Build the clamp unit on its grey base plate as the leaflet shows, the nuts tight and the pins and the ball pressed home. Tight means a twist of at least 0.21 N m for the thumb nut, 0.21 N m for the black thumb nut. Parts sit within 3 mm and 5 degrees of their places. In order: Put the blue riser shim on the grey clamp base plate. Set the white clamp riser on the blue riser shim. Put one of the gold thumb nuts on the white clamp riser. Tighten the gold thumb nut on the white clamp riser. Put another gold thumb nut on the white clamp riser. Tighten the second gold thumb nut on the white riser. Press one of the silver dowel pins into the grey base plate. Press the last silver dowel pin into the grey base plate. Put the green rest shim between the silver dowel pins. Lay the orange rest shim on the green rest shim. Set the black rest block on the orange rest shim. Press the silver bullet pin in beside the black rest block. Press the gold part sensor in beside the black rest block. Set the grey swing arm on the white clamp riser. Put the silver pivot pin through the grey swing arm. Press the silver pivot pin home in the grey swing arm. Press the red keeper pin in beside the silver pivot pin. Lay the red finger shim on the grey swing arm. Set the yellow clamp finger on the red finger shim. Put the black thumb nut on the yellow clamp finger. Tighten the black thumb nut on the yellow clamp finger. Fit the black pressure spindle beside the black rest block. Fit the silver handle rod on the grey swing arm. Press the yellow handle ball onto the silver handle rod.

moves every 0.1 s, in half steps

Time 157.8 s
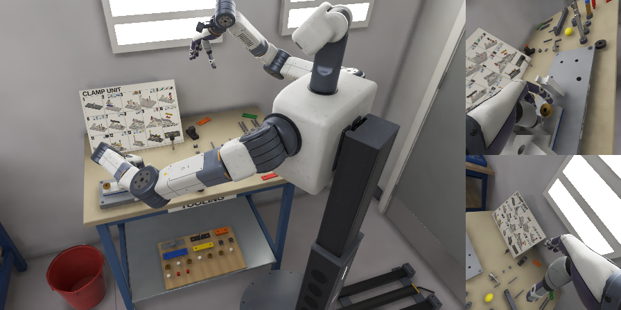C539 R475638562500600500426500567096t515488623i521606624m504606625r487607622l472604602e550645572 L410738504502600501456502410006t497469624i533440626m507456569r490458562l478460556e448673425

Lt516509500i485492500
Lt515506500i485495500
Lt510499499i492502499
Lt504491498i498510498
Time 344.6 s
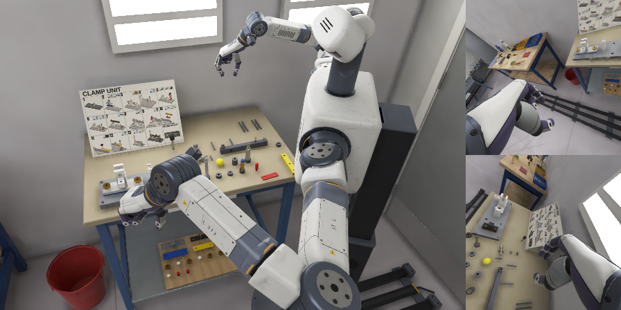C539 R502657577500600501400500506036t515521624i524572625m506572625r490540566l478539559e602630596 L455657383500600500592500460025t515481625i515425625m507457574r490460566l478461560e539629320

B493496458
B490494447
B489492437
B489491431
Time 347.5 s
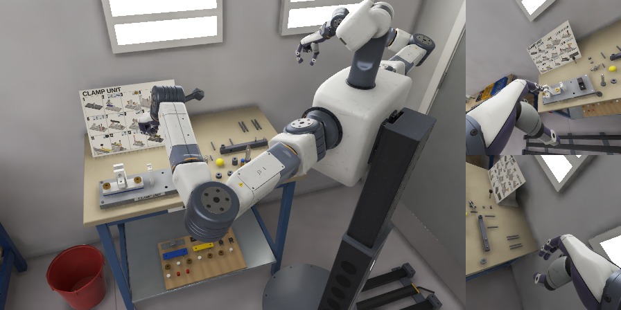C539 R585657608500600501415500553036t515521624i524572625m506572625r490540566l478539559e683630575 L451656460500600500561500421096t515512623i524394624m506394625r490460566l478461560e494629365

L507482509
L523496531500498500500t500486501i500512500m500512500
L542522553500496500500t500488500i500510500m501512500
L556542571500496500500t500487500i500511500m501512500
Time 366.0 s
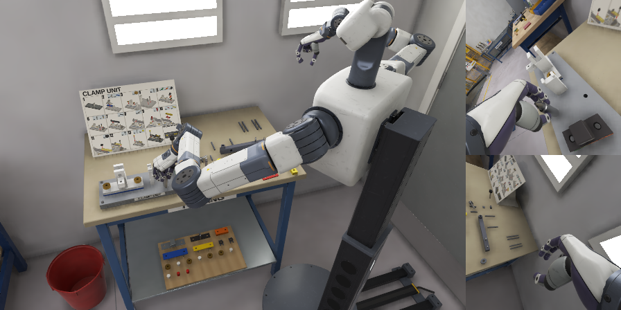C539 R585657608500600501415500553036t515521624i524572625m506572625r490540566l478539559e683629575 L439734501498600498595503531013t515467624i525439625m506441625r490457556l478458551e477674428

L500516498
L500514500
L500500500
hold
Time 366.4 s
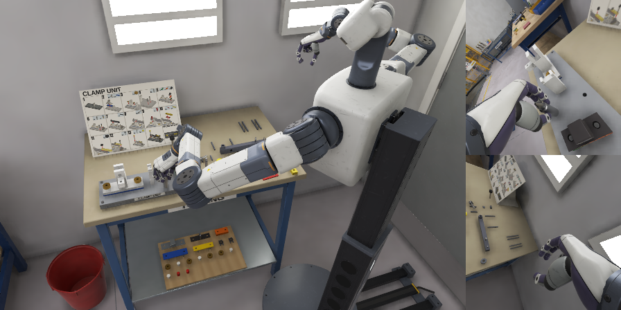C539 R585657608500600501415500553036t515521624i524572625m506572625r490540566l478539559e683629575 L439734501498600498595503531013t515468624i525439625m506441625r490457556l478458551e477675428

hold
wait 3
L500500498
hold
L500504498
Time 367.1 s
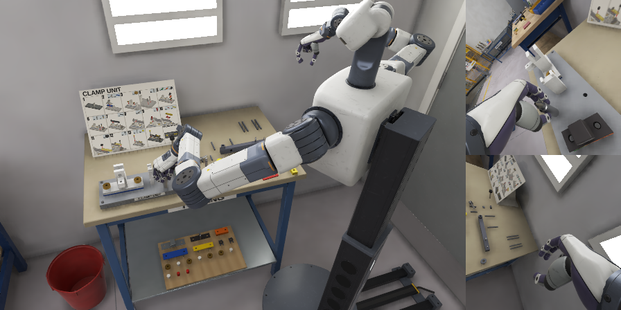C539 R585657608500600501415500553036t515521624i524572625m506572625r490540566l478539559e683629575 L439734501498600498595503531013t515468624i525439625m506441625r490457556l478458551e477675428

L500508500
L500512500
L500516500
L500520498
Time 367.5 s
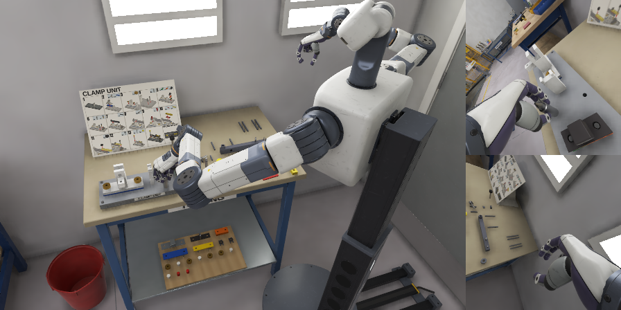C539 R585657608500600501415499553036t515521624i524572625m506572625r490540566l478539559e683629575 L439735501497600498595503531012t515467624i525439625m506442625r490457556l478458551e477675428

L500522498t504479492i496517493m500504499
hold
L500516500t505478492
Lm500505499
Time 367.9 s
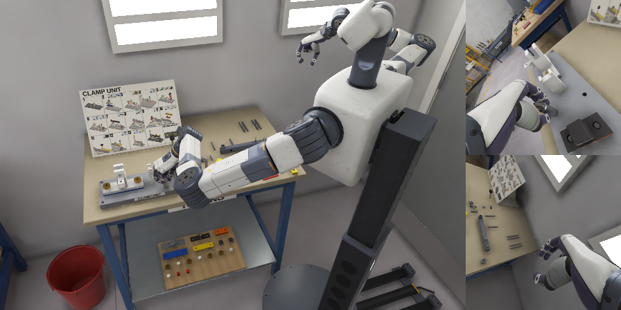C539 R586657608500600501415499553036t515521624i524572625m506572625r490540566l478539559e683629575 L439736501497600498595503531012t514467624i524439625m506441625r490457556l478458551e477675428

L500516500498500500500t506477491
hold
hold
L500508498500500500500t503488497i498509497m500502499
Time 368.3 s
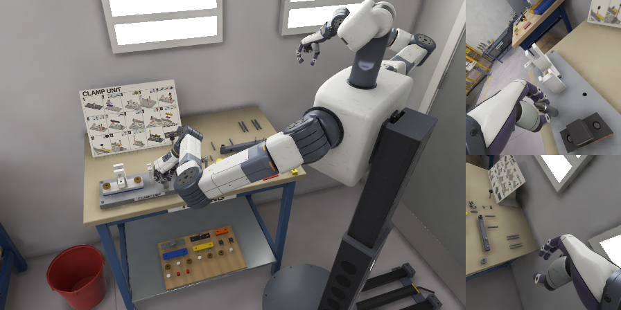C539 R586657608500600501415499553036t515521624i524572625m506572625r490540566l478539559e683629575 L439736501496600498595504531012t514467623i524439625m506442625r490457556l478458551e477676428

L500500498t500500501i500501500m500501500
Lt500502500i500498500m500498500
L500498498500498500500t500504500i500496500m500496500
L500488500t500508500i500491500m500488500r500501502l500501501
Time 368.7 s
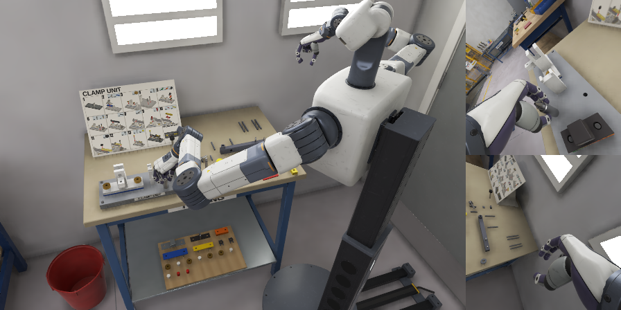C539 R585657608500600501415500553036t515521624i524572625m506572625r490540566l478539559e683629575 L439736501496600498595504531018t514470624i524436625m506439625r490457556l478458551e477676428

L500474500t501509500i500492500m500489500r500504503l501503503
L500460500t501505500i500496500m500493500r500501505l501502505
L500456500r500501504
L500466500r500499505l500500502
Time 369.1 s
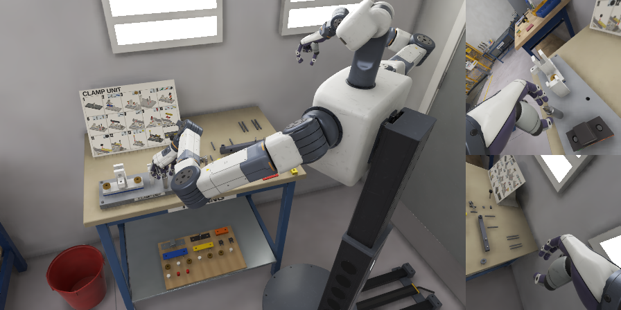C539 R585657608500600501415500553036t515521624i524572625m506572625r490540566l478539559e683629575 L439728501496600499595504532034t515478624i524429625m506429625r490459561l479461556e476673427

L500480500l500500502
L500490500r500500503
Lr500500502l500500502
hold
Lr500501501l501500502
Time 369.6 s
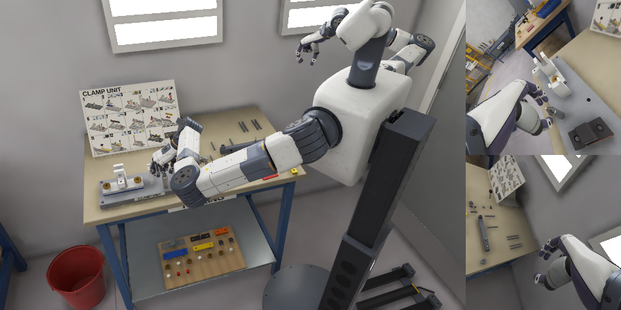C539 R585657608500600501415500553036t515521624i524572625m506572625r490540566l478539559e683629575 L439726500496600498595504532034t515478624i524429625m506429625r490460565l479461559e476673427

Lr500501501
Lt500501501i500498501m500501500
Lt500508502i499490502m499509494
Lt500520502i496478502m499520479
Lt500528499i495471498m500525461
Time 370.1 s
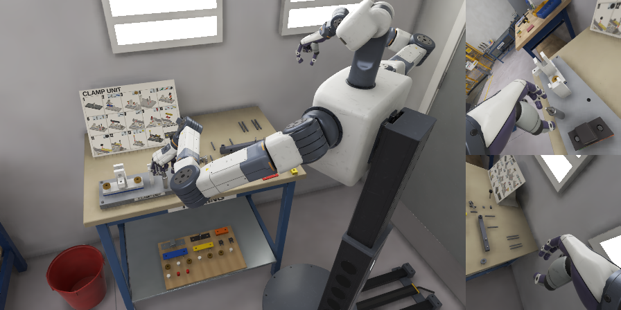C539 R585657608500600501415500553036t515521624i524572625m506572625r490540566l478539559e683629575 L439726500496600498595504532048t515491626i521412628m505446610r490460566l479461559e476673427

Lt500526497i494477496m501517462
Li495488496m501506476
Lm501502491
Lm500500495
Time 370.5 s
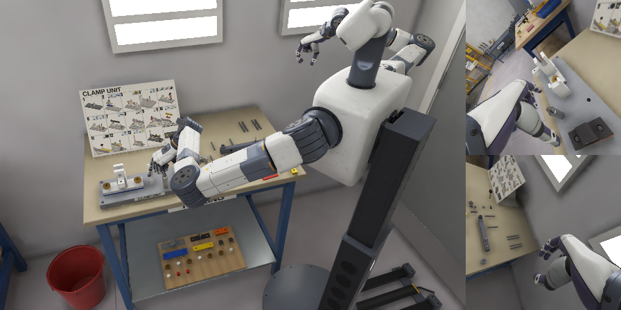C539 R585657608500600501415500553036t515521624i524572625m506572625r490540566l478539559e683629575 L439726500496600498595504532071t515512623i515395624m506457578r490460566l479461559e476673427

Lm500499496
hold
L500494500t500485502i500516501
L500482500t500484501i499518497
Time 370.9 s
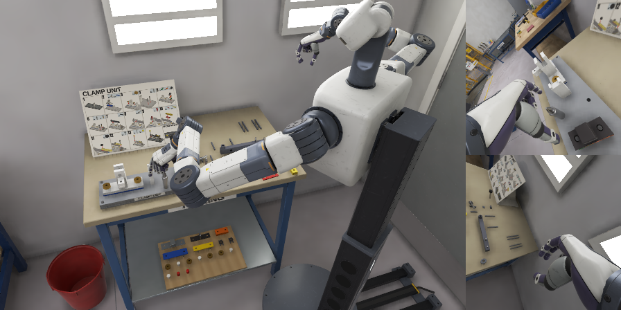C539 R585657608500600501415500553036t515521624i524572625m506572625r490540566l478539559e683629575 L439726500496600498595504532066t515509624i515399624m506456575r490460566l479461559e476673427

L511466505500504500500t500486498i500516493e492484499
L536456516500512498500t500491493i501513484e492482501
L564460525500520498500t501489486i502511487e495490506
L589474534498526498500t501490485i501510492e501502512
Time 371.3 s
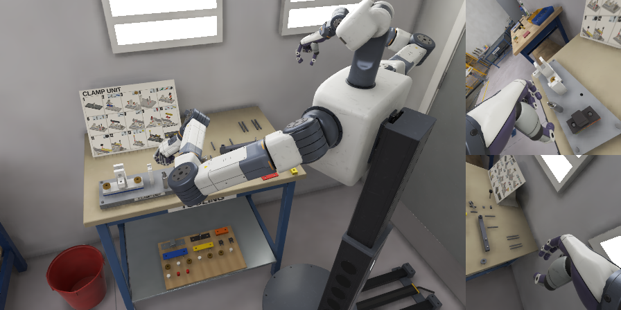C539 R585657608500600501415500553036t515521624i524572625m506572625r490540566l478539559e683629575 L448717504497600499597503522033t516488614i516424609m506456575r490460566l479461559e474670427

L600492539498528498500t501489489i501509498e506512521
L604504544500530498500t501489495i500505500e509518525
L602510542500530498500i500502500e511520529
L602512542500530498500t500498499i501506498m500500498r500500499l500500499e512520534
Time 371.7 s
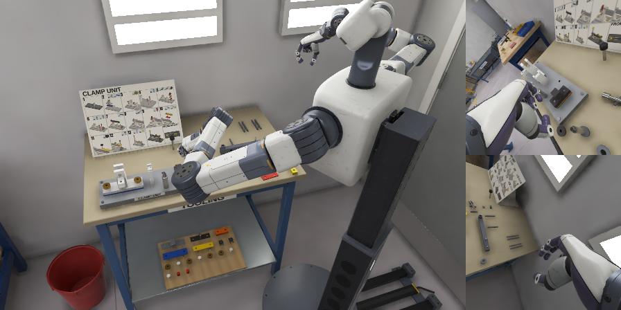C539 R585657608500600501415500553036t515521624i524572625m506572625r490540566l478539559e683629575 L466718512497600499600503504019t517477607i517430608m506456575r490460566l479461559e476673431

L602512542500530498500t499504500i500502500m500500499r500500501l500500501
L602512540500530498500t500499500i500501500r500500501l500500501
L602512540500530498500t501494498i501505498r500500499l500500499
L602512540500530496500t501497500i500499500m500500501r500500499l500500499e519518546
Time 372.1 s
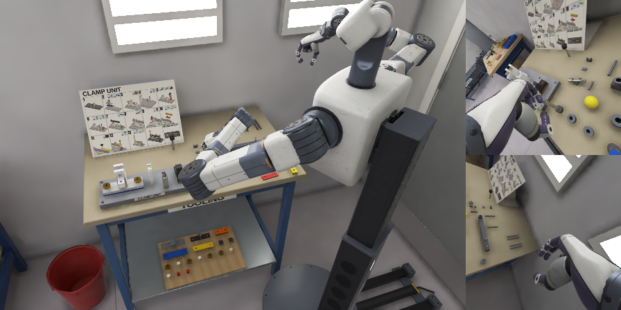C539 R585657608500600501415500553036t515521624i524572625m506572625r490540566l478539559e683629575 L490720521498600500598502480013t517474606i518435606m506456574r490460566l479461559e480678440

L598514541500530496500t500499500e521516549
L596518541500530498500r500500501l500500501e525518549
L590526536500526498500e527520545
L579534531500522498500
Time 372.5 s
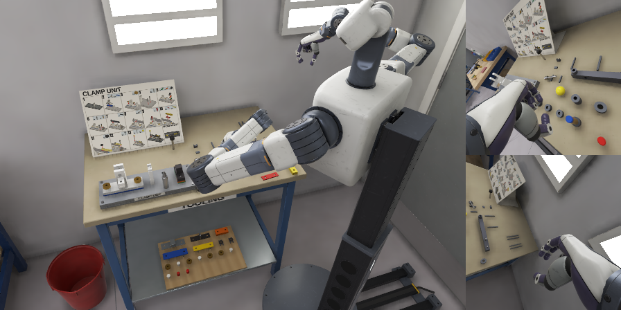C539 R585657608500600501415500553036t515521624i524572625m506572625r490540566l478539559e683629575 L509725529500600500592500461015t517474606i517432608m506456574r490460566l478461560e484681450

L560540523500518498500
L535544514500512500500
L517540506
L506530503
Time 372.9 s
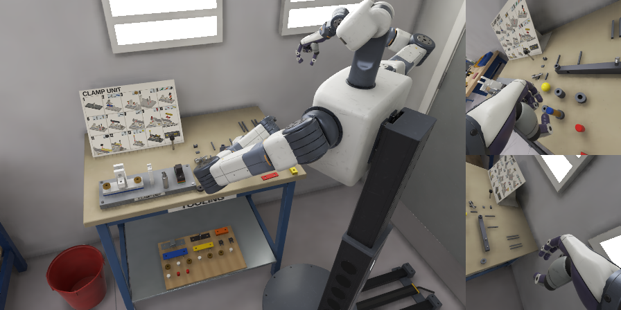C539 R585657608500600501415500553036t515521624i524572625m506572625r490540566l478539559e683629575 L516733532500600499589500455015t517474606i517432608m506456574r490460566l478461560e489685453

L500516500
L500508500
hold
hold
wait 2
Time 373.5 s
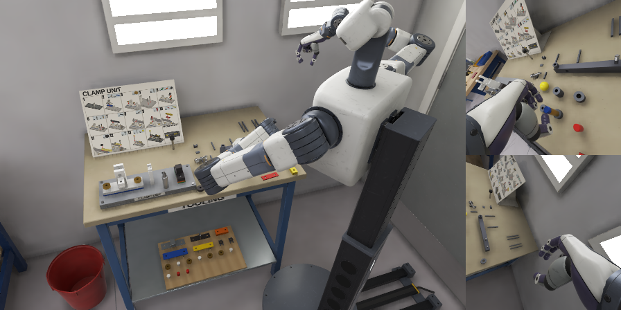C539 R585657608500600501415500553036t515521624i524572625m506572625r490540566l478539559e683629575 L516735532500600500589500455015t517474606i517432608m506456574r490460566l478461560e490686453

L498510500
L498520498502500498500
L498532498
L500534498
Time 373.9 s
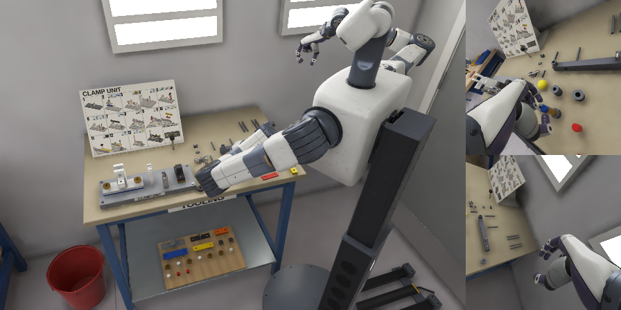C539 R585657608500600501415500553036t515521624i524572625m506572625r490540566l478539559e683629575 L516739532501600501589500455015t517474606i517432608m506456574r490460566l478461560e490688451

L500530500e504504498
L500518500
L500508502
hold
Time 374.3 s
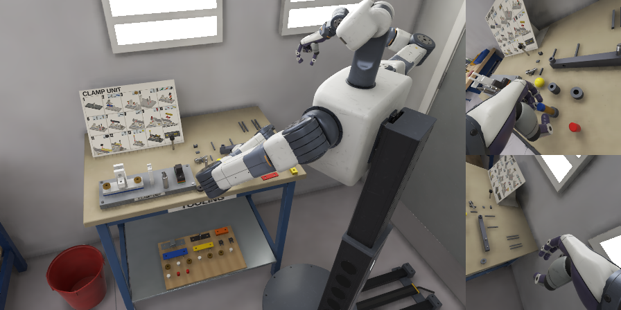C539 R585657608500600501415500553036t515521624i524572625m506572625r490540566l478539559e683629575 L516742532501600501589500455015t517474606i517432608m506456574r490460566l478461560e491688451

L500500500
hold
hold
Lt501495500i501505500
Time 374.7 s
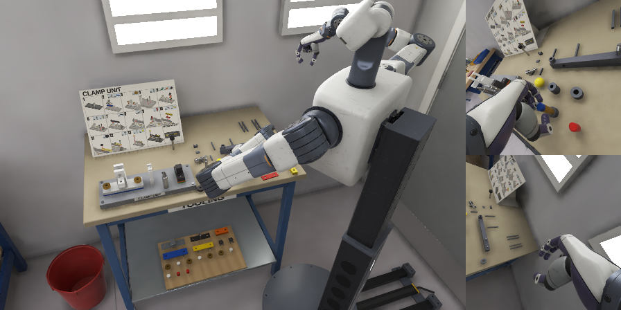C539 R585657608500600501415500553036t515521624i524572625m506572625r490540566l478539559e683629575 L516742532501600501589500455015t517474606i517432608m506456574r490460566l478461560e491688451

hold
Li500505500
Lt500498500i500505500
Li500505500
